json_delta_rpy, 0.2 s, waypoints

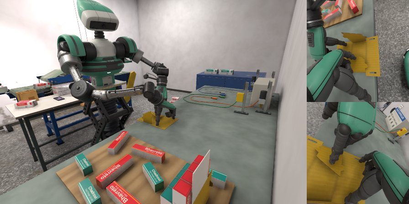R 540 0 12, 2 1 -100, 25 97 1, 71, tips 15 -13 122, 16 102 125, 6 44 74, -10 40 66, -22 39 60. L 435 60 38, -14 12 -98, -49 85 18, 72, tips 15 12 123, 15 -106 123, 6 -43 74, -10 -40 66, -21 -39 60. Base. Camera 965 -585 376, -62 71 -33, 76 64 -5

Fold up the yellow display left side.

{"right": {"position": {"x": -1.0, "y": -2.9, "z": -12.3}, "rotation": {"roll": -0.2, "pitch": 0.5, "yaw": -0.1}, "grip": 0.58, "thumb": {"thumb_x": 0.4, "thumb_y": 5.0, "thumb_z": 1.0}, "index": {"index_x": 0.6, "index_y": -10.8, "index_z": 2.5}, "middle": {"middle_x": 0.0, "middle_y": 0.0, "middle_z": -0.1}, "ring": {"ring_x": 0.0, "ring_y": 0.0, "ring_z": -0.1}, "little": {"little_x": 0.1, "little_y": 0.0, "little_z": -0.1}}, "left": {"position": {"x": 1.7, "y": -3.9, "z": -12.8}, "rotation": {"roll": -0.1, "pitch": -0.1, "yaw": 0.0}, "thumb": {"thumb_x": 0.6, "thumb_y": -0.3, "thumb_z": 0.6}, "index": {"index_x": 0.0, "index_y": -0.2, "index_z": -0.1}, "middle": {"middle_x": 0.0, "middle_y": 0.0, "middle_z": -0.1}, "ring": {"ring_x": -0.7, "ring_y": 0.0, "ring_z": -0.2}, "little": {"little_x": 0.3, "little_y": 0.0, "little_z": -0.1}}, "base": {"forward": 0.1, "left": -0.1, "turn_left": 0.0}}
